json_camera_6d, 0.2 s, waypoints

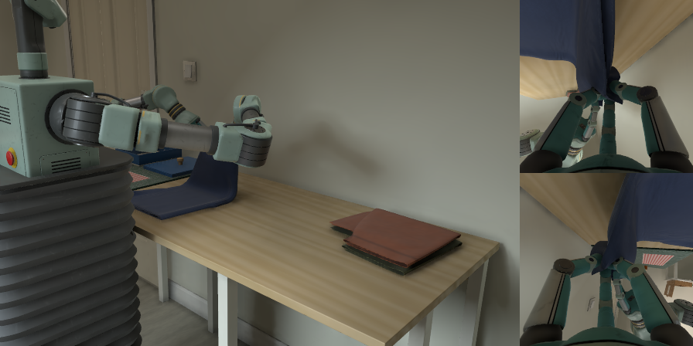R -89 -72 1595, -22 49 84, -97 -16 -17, 1, tips 0 -14 146, 3 4 147, -7 2 148. L -178 -95 1674, 68 73 3, 4 -9 100, 3, tips 0 14 147, -3 -4 144, -10 1 149. Base. Camera 519, 1 -96 -27
{"right": {"position": [-0.089, -0.072, 1.595], "rotation": [-0.052, 0.856, -0.514, -0.974, -0.158, -0.165], "gripper": 0.001, "thumb": [0.000, -0.014, 0.146], "index": [0.003, 0.004, 0.147], "middle": [-0.007, 0.002, 0.148]}, "left": {"position": [-0.178, -0.095, 1.674], "rotation": [-0.729, 0.678, 0.092, 0.044, -0.087, 0.995], "gripper": 0.003, "thumb": [0.000, 0.014, 0.147], "index": [-0.003, -0.004, 0.144], "middle": [-0.010, 0.001, 0.149]}, "base": [0.000, 0.000, 0.000]}

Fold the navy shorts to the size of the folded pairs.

{"right": {"position": [-0.102, -0.085, 1.575], "rotation": [0.074, 0.880, -0.470, -0.958, -0.069, -0.280], "gripper": 0.040, "thumb": [0.000, 0.013, 0.127], "index": [-0.031, -0.018, 0.112], "middle": [0.031, -0.018, 0.112]}, "left": {"position": [-0.193, -0.109, 1.656], "rotation": [-0.706, 0.673, 0.222, 0.179, -0.133, 0.975], "gripper": 0.042, "thumb": [0.000, -0.017, 0.126], "index": [-0.029, 0.017, 0.114], "middle": [0.032, 0.018, 0.111]}, "base": [0.000, 0.000, 0.000]}
